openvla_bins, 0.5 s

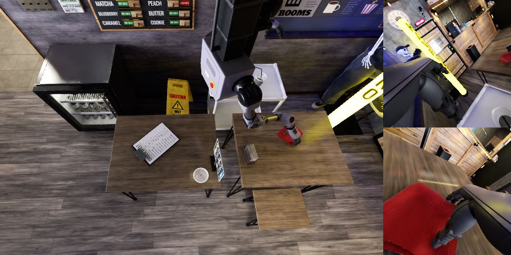R 789 80 1584, 2 48 88, 74 58 -34, 96, tips 16 -8 124, 26 105 124, 5 106 125, -16 107 122, -39 99 105. L 617 -690 1512, 32 56 77, -85 -18 49, 94, tips 15 8 124, 25 -101 125, 5 -102 126, -16 -101 122, -39 -98 105. Base. Camera 2200, 2 -45 -90

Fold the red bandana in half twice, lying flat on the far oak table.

129 129 128 131 127 129 255 128 125 127 128 128 128 128 128 128 128 128 128 128 128 128 128 128 128 128 128 128 249 128 128 128 128 128 128 128 128 128 128 128 128 128 128 128 128 128 128
